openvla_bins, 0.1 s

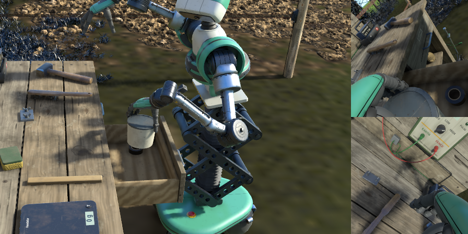R -311 -351 2009, -9 87 48, -97 3 -22, 96, tips 15 -12 123, 21 106 124, 4 106 125, -13 107 122, -28 104 102. L -118 19 1907, -16 82 54, 71 48 -52, 96, tips 15 15 121, 21 -108 123, 4 -111 122, -12 -108 121, -28 -103 103. Camera 1859, 9 -87 -48

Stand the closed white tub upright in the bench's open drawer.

128 128 128 128 128 128 255 128 128 128 128 128 128 128 128 128 128 128 128 128 128 128 127 142 136 126 129 129 251 128 128 128 128 128 128 128 128 128 128 128 128 128 128 128
